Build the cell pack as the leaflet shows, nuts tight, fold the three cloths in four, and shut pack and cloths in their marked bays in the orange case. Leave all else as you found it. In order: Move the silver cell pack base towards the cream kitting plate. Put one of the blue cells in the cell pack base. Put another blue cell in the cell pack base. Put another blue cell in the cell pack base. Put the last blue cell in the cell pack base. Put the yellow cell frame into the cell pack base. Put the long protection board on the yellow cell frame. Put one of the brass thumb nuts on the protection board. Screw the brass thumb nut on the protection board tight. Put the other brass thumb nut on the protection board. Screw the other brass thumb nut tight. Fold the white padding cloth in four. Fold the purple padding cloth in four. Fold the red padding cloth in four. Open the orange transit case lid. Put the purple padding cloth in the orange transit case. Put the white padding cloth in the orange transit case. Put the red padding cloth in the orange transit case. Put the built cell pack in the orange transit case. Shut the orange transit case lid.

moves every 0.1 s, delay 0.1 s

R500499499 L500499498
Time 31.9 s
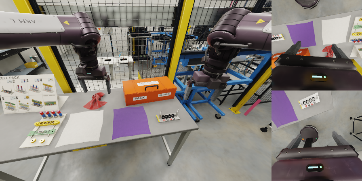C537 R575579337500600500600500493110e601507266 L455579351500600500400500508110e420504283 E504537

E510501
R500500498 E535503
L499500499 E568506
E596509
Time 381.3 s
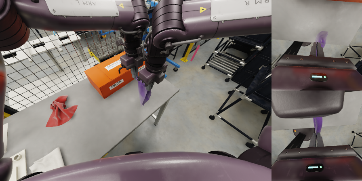C553 R519595324497600504575500566004e588509294 L502595344506600493576500565003e446512294 E494553

hold
hold
hold
hold
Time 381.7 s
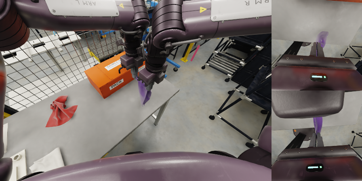C553 R519595324497600504575500566004e588509294 L502595344506600493576500565003e446512294 E494553

R497502496 L495501497
R493505493 L491503494
R488509490 L485507490
R483512487 L480511487501500500500
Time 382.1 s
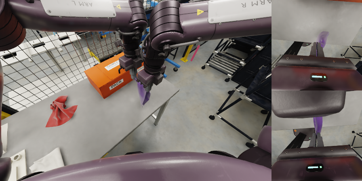C553 R517596323497600504576500566004e587509295 L500596342505600493576500565003e444512294 E494553

R479516483 L476515484
R477519481 L475517482501499500500
R478521481 L477520482
R480522481e479507511 L478521482
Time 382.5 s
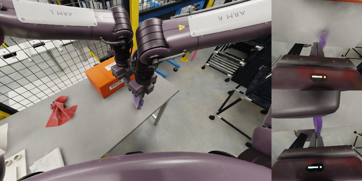C553 R508603316497600504576499566004e581511300 L491603336506600494576500565003e432513293 E494553

R481523481 L479522482
R482524481 L480523482
R482525481500499500500 L480524483
R482525482 L481524484e484508498
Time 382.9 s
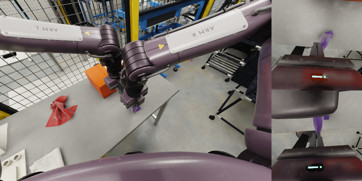C553 R499615309497600504575499566004e569515306 L482615328506600494576500565003e419519292 E494553

R483525482500498501500 L482525484
R483526482 L482525484
R483526482499498500500 L482525483
R483526482499498500500e471515505 L481525483
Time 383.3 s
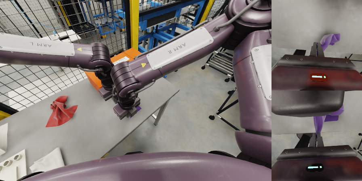C553 R492625303497600504574499568004e561520309 L475625322506600493576500565003e414522291 E494553

R483526482500498500500 L482524484
R483525482500498500500 L482524484
R483525481500498501500 L482524484
R483525481500497501500 L482525483
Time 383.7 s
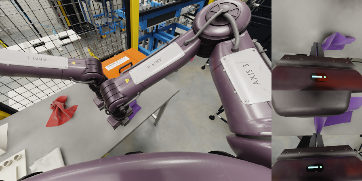C553 R485636296497600504572499570004e548526311 L468636316506600493576500565003e408527290 E494553

R483525481500497500500 L482524483e483518494
R483524481499498500500e476525500 L482522483e481520492
R483521482499498501500e482530501 L483520484e482521491
R486518483500498501500e487531501 L486517486e483521491
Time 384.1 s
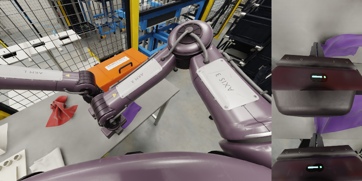C553 R476647289497600504569499573004e535539311 L459647308506600494576500565003e399537286 E494553

R491513487500498500500e491525500 L490512490e488517493
R495508491e495517500 L494507494e491511494
R498504494 L498503497
hold
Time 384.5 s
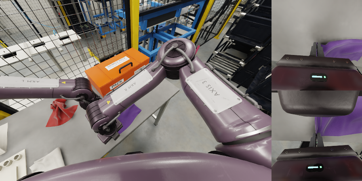C553 R473651286497600504567499574004e533545311 L456651305506600493576500565003e395542284 E494553

hold
R502498498e504505502 L502497501
R504496500499500501500e510507504 L503494503
R507494503499500502500e517509506 L506491506500499501500
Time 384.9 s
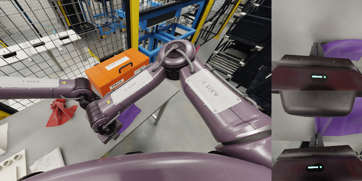C553 R473651286497600504568499574004e533547311 L456651305506600493576500565003e395542284 E494553

R510492506499500502500 L509489508499498502500
R513489508498501502500 L511486511499498503500
R514487509497501502500 L513484513499498503500
R515487510497500502500 L514485514499498503500
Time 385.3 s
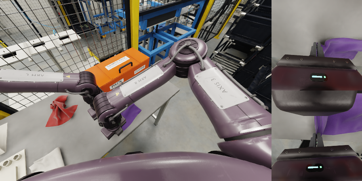C553 R478645291494600502568503573004e544546314 L460645310503600491574504567003e401539288 E494553

R515487511497500503500 L514486514499498503500
R515488512497500503500 L514487515499498503500
R516490512497500503500 L515489515498499503500
R517493512497501502500 L516492516498499503500
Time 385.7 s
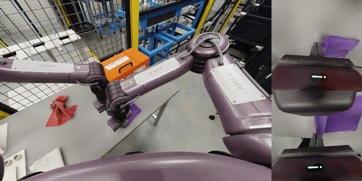C553 R483641297490600499568508573004e554543315 L465641316500599488572508569003e407537292 E494553

R517494513498501502500 L515493516499499504500
R515496512498500502500 L513495514500500503500
R513497510498501502500 L510496510500500502500
R510498506498501501500e516498499 L506497506
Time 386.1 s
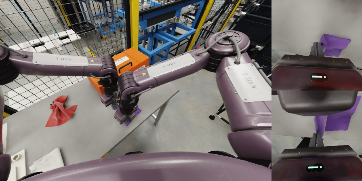C553 R489638303487599496568512572004e565542315 L471638322496599485572513568003e416537297 E494553

R506499503e508497499 L503498504500500501500
R503500500499500501500
hold
hold
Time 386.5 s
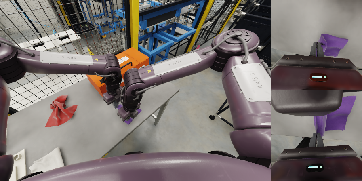C553 R491638305485599495569514571004e569541314 L473638323496599484572514568003e420537299 E494553

hold
R502502499 L500500501
R502503502499501500500 L501501504500500501500
R504505507498503501500 L503502509500501502500
R507506510497504501500 L506503512499502502500
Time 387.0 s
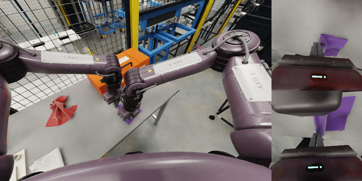C553 R492639306485599494569515570004e571542314 L474639325495599484572515568003e423537300 E494553

R510508512497504502500 L509505514499502502500
R512509513498504502500 L511506515499502502500
R514509512498503502500 L512507514499502502500
R515509511498502502500 L513507513499501502500
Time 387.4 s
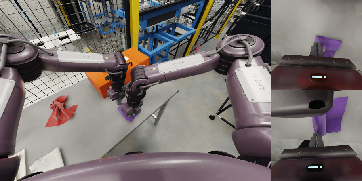C553 R496642312482598492573519566004e577545313 L478641331492598481574518565003e433540303 E494553

R516509511498502501500 L514507512500501502500
R517510512498501501500 L514507512500501502500
R516510511e511503497 L513509512
R515510510e509501498 L514509512500500501500
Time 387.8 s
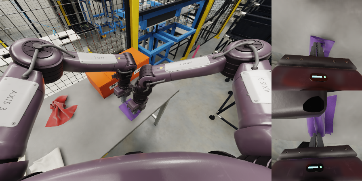C553 R502645318480597490573522564004e582547312 L484645336489597480574521564003e442543305 E494553

R513509509 L512508512
R510508506 L510507510
R506505503 L507505506
R503503500 L504503504
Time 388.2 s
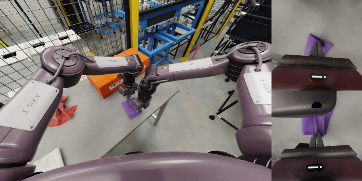C553 R507649322479597489573523564004e585547311 L490649342489597479574522564003e453548305 E494553

hold
R501501498
hold
hold
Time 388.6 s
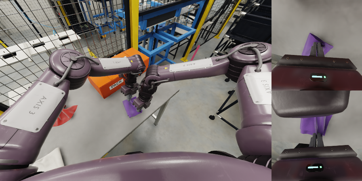C553 R508650323479597489573523564004e585548311 L491650343489597479574522564003e456549304 E494553

R499498497500502500500 L498496499500502500500
R498494497500503500500 L498493500500504500500
R497489497500505499500 L499487501501507499500
R495484496501506498500 L499482502502510499500
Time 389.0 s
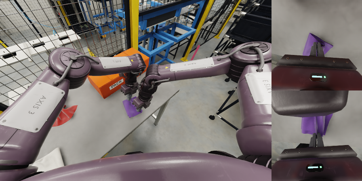C553 R507648323479597490575522562004e585547310 L491648343488597480577522560003e456548304 E494553

R492480495501507497500 L498477502502512498500
R491477494501508497500 L498475501502512498500
R490477493501507498500e493488501 L495475500502509498500
R489478493501505498500 L492476498502507498500
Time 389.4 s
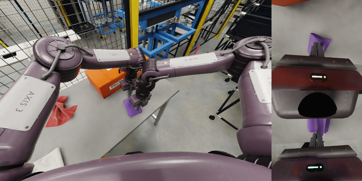C553 R503637321482598495583518553004e583542311 L491637344489598484587517546003e453539304 E494553

R488478492501502498500 L489477496502504498500
R486479491501500498500 L486478494501501498500
R484484490500499498500 L483483492501500498500e478484496
R483488489500498498500 L480487491e477485495
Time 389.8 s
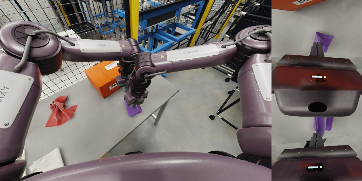C553 R498629319484599497584515552004e580538311 L487629343491599486589514543003e445533303 E494553

R480494488501498499500 L478493489501500499500e476491496
R479499487500498499500 L477498489501500499500
R478503486500497499500 L477503489
R478506486 L477505489
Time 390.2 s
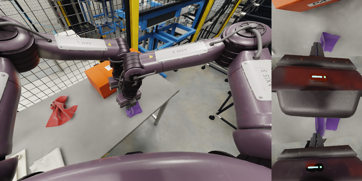C553 R489628314486599498582513555004e568537314 L477628338493599487589512543003e432529300 E494553

R480507488500498500500 L480506490501500500500
R483507489500497500500 L483506492
R488505491 L489504494
R493504493499499501500 L494502497
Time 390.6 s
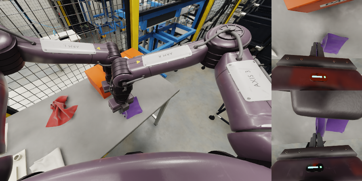C553 R482631311487599498581512558004e561539315 L470631334493599487589512543003e425530299 E494553

L497500499
R500501497
L500499500
hold
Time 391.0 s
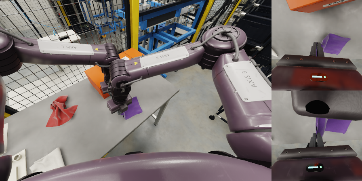C553 R481631311486599497580513558004e560539315 L469631334493599487589512543003e424530298 E494553

hold
R499502495500499499500 L498501498
R498505493 L496503496502499499500
R495509490501499499500 L493506492502498499500
R493512487501498499500 L491510489502497498500
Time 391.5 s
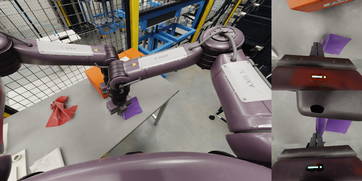C553 R480632310487599498580512559004e558540315 L469632333494599487589512544003e422530298 E494553

R491515484501497498500e479505499 L488513486502496498500
R489518483501496497500 L486516485502495497500
R488519483502496497500 L485517485503495497500
R487520483502496498500 L485517485503496497500e478507490
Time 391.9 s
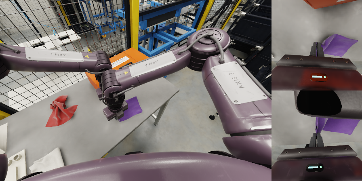C553 R476638305491600500578507562004e550541315 L464638328498599488587508549003e414533295 E494553

R487519484502496498500 L485517486503498498500
R487518486502496498500 L486516488503499498500
R488516488501496498500 L487515490502499497500
R490512490500497499500 L489512492
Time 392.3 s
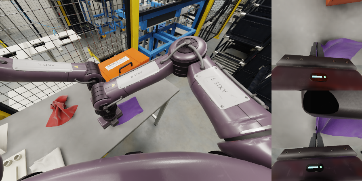C553 R470647300495600503574502567004e539546313 L457646322502600491585503552003e405537291 E494553

R494508492500498499500 L492508495502500499500
R498505495e494509498 L496505497
R500502496500499500500e499508500
hold
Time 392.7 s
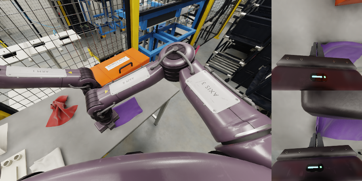C553 R467651298496600504572500569004e534549312 L454651320504600492585500552003e401540288 E494553

hold
hold
R501497498499500501500 L501496501
R502495500499501501500 L503494503500500501500
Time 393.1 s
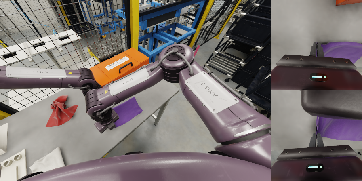C553 R467651297496600504572500569004e534550312 L453651319504600492585500552003e401540288 E494553

R504491503498502502500 L505490506500501502500
R507486505498503503500 L507486509500502502500
R509483507497503503500 L510482511499502503500
R512482508497503503500 L513481512499501504500
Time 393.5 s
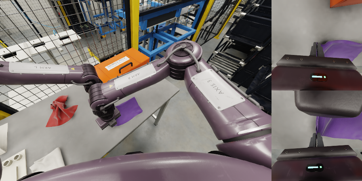C553 R469646300493600502574504567004e539548313 L455646322502600491586503551003e404538290 E494553

R515483508497503503500 L515481512499501504500
R517484508496503503500 L517482511499501504500
R518486508496503504500 L518485511499500504500
R519488508497503503500 L519487511499500504500
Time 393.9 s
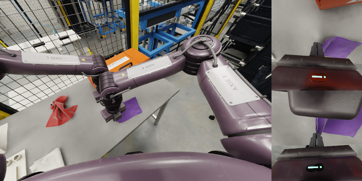C553 R475639305489599498577510563004e550545315 L462639327496599488587510549003e412534295 E494553

R517491507498502503500e525495500 L517489510499500503500e527494510
R515493505498502502500 L515491508499500503500
R511496502498501501500 L510494505
R506498500498500501500 L506496503
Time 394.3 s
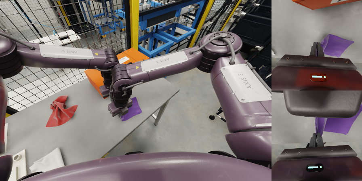C553 R481635309485599496579515560004e561543315 L469635331492598485586515549003e423532299 E494553

R502499499
L500498500501500501500
hold
hold
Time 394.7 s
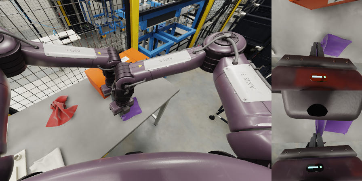C553 R482635309484599495579516560004e563543315 L470635332491598485586515549003e425532299 E494553

hold
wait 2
Le499509502
L500499500e493517502
Le493519502
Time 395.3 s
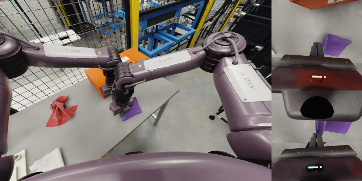C553 R482635309484599495579516560004e563543315 L470635332491598485586515549003e425533300 E494553

Le494520502
R501500498500501500500 L500499500
R502501499 L502499501500501500500
R504501501500502501500 L505498504500502501500
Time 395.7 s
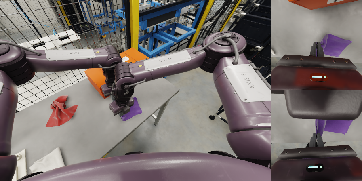C553 R483635309484599495579516559004e563543315 L470635332491598485586515549003e422540300 E494553

R506502503500504502500 L509498507501504501500
R508503505500505502500 L512498509501505501500
R509504506500505501500 L514498510501505501500
R511505506500504501500 L515500509500505501500
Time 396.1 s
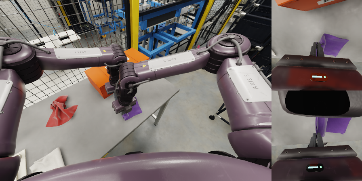C553 R485636312482598497583517554004e568544315 L475635336489598485589517543003e429540302 E494553

R512507505500504501500 L515501508500503501500
R513508504499504501500 L515503507501502501500
R513509504499504501500 L514504506500501501500
R513510504499504501500 L514505506500500501500
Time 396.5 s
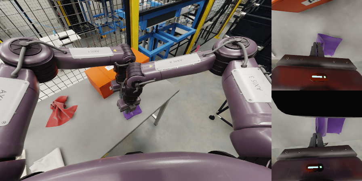C553 R490638315481598497585518549004e572546314 L481636339487598485590518539003e437541304 E494553

R512510503498504501500 L513506505
R512509503498503501500 L512507505501500501500
R511510503499503501500e512504498 L512508505500500501500
R511510502499503501500 L512509505500500501500
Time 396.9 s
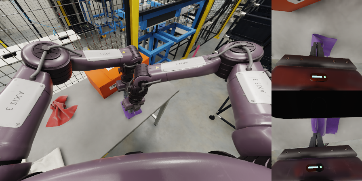C553 R495643317479598497587520545004e578548313 L487639342486598484590520540003e445544305 E494553

R510510502499503500500 L511509505
R510510502499503500500 L510510504
R509509502 L510509504
R509509501499501500500 L510510504
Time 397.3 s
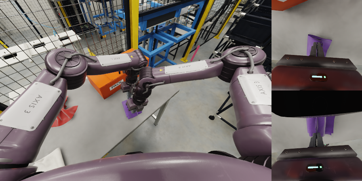C553 R500648319478598497589521541004e582551312 L492645344485597484589521540003e455549304 E494553

R509509501 L510510504
R507509501500501500500 L510510504
R506508501 L508509504
R505506499 L506507503
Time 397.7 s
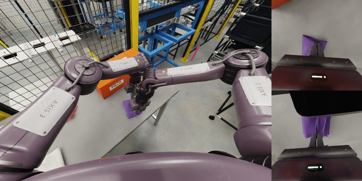C553 R503651321478598497589521540004e584553311 L497650346485597483589520540003e464554303 E494553

R503504498 L503504502
R502503497 L500502500
R501502497
hold
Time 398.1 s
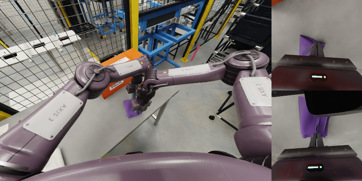C553 R504652322478598497589521540004e585554310 L499652347485597484590520540003e469557301 E494553

hold
R500501496499500500508 L498499499501500500509
hold
R499500497499500500510 L497498499501500500510
R499500497500500500505 L497498499501500500507
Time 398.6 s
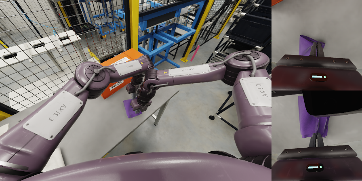C553 R504653321478597496589522540011e586554310 L499652347485598484590520540003e469557301 E494553

hold
L499499497500500500496
R500500499500500499495
hold
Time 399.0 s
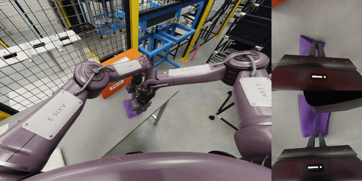C553 R504653321478598496589521540007e585554310 L499652348485598484590520540007e469557301 E494553

hold
hold
R499499499500500500510 L498499497500500500509
hold
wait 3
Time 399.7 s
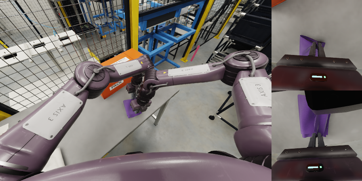C553 R504653321479598496589521540007e585554310 L499652347485598484590520540007e469557301 E494553

hold
R500499499500500500506 L499499498500500500507
R501499500
R502499500501500499503 L501499499501500499500
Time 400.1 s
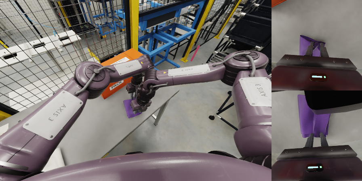C553 R505653321479598496589521540023e585554310 L499652348485598484590520540023e470557301 E494553

R505498501 L504499500501500498500
R507497502501500498500 L505498501501500497500
R508497503501500497500 L507497501502500497500
R508497503501500497500 L507497501502500497503
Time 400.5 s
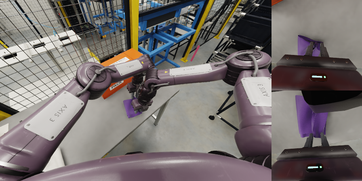C553 R507652322480598497590519540026e586553310 L501652349487598485590518540023e470557301 E494553

R508497503501500497500 L505497500
R506497502501500498500 L502497500501500498500
R504497501501500499500 L501498498
hold
